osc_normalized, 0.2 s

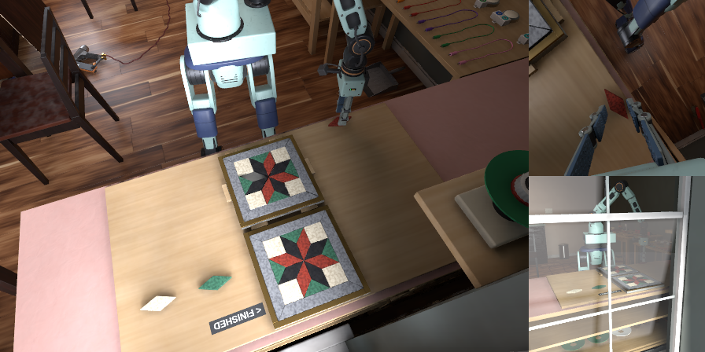R 287 349 56, 1 0 -100, -99 15 -1, 44. Base. Camera 960 16 870, -51 5 -86, 16 99 -4

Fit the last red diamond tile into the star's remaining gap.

[0.006, 0.000, -0.023, 0.000, 0.000, 0.000, 0.36, 0.000, 0.000, 0.000]
